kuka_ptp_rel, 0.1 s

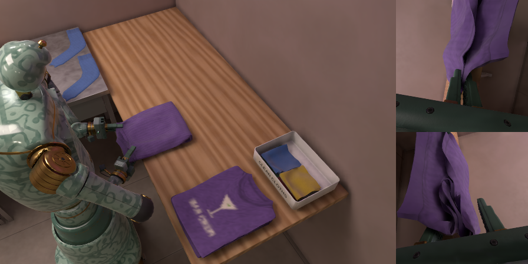R joints 49 24 -125 102 -48 -85 53, 331 19 823, 75 66 -3, 2 3 100, 53. L joints 9 57 -79 108 -75 -69 60, 330 214 808, 93 -34 -10, -10 3 -99, 6. Torso joints 340. Base. Camera 217 -895 1984, 28 58 -77, 88 -47 -3

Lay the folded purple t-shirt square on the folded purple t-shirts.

R: PTP_REL {A1 0.22, A2 0.35, A3 0.12, A4 0.85, A5 0.63, A6 0.18, A7 -0.58}
R: GRIP(46.5)
L: GRIP(3.0)
